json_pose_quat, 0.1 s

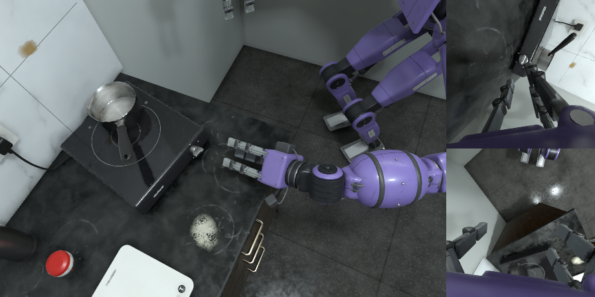R 574 -46 276, 0 0 -100, 0 100 0, 128. L 692 289 84, 59 -73 -35, 61 12 79, 31. Camera 754 658 841, -4 -47 -88, -94 32 -13
{"right": {"position": [0.574, -0.046, 0.276], "rotation": [0.001, 0.000, 1.000, 0.000], "gripper": 0.128}, "left": {"position": [0.692, 0.289, 0.084], "rotation": [0.571, 0.664, 0.482, 0.028], "gripper": 0.031}}

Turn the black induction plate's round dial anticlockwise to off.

{"right": {"rotation": [0.000, 0.000, 1.000, 0.000]}, "left": {"position": [0.705, 0.282, 0.077], "rotation": [0.575, 0.698, 0.423, 0.065], "gripper": 0.030}}
